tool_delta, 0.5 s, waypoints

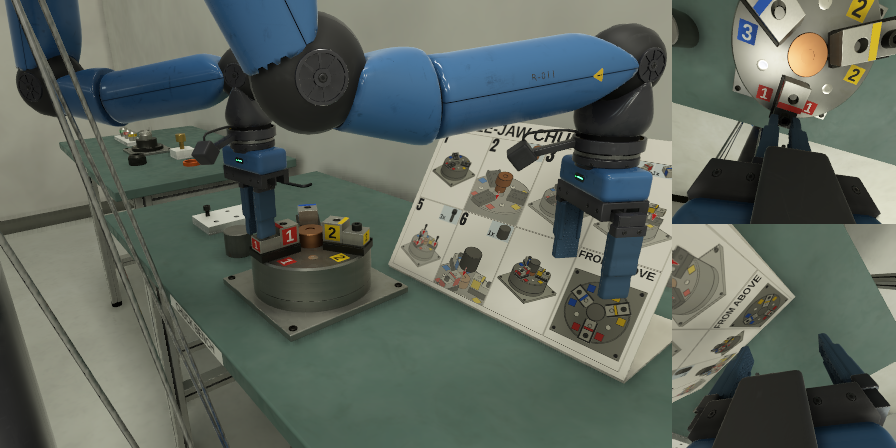R 285 254 508, 1 100 0, 5 0 -100, 94. L -123 261 685, 0 100 0, 70 0 -71, 18. Base. Camera 398, -1 35 93, 100 3 0

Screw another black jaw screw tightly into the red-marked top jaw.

R502500502500500500500 L501501500500500453482 B501499500
